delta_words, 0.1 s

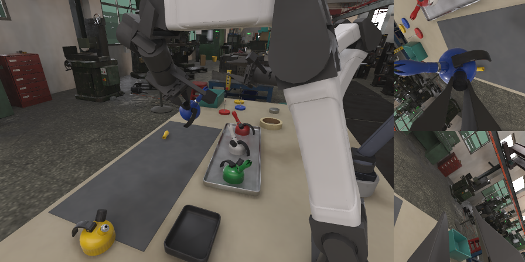R 111 97 723, -78 -1 63, 24 -93 28, 36. L -30 168 533, 14 70 70, -69 58 -44, 18. Camera 363, 0 43 90, 100 -1 0

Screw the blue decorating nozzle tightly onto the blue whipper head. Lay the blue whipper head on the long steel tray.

R right 10 up 2 away 15 cw 1 L right 16 down 23 near 29 tipnear 9 ccw 6 tipright 12 close 10
